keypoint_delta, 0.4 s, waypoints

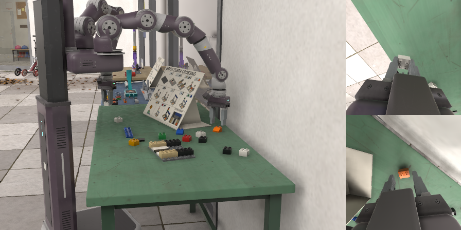R 209 434 1813, -1 100 0, 81 1 -59, 49. L -368 412 2209, 0 100 1, 89 0 -45, 31. Base. Camera 480, 0 22 98, 100 0 0

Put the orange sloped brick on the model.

R499528496500500500501500501 L500500500473500514527500486 B500500500
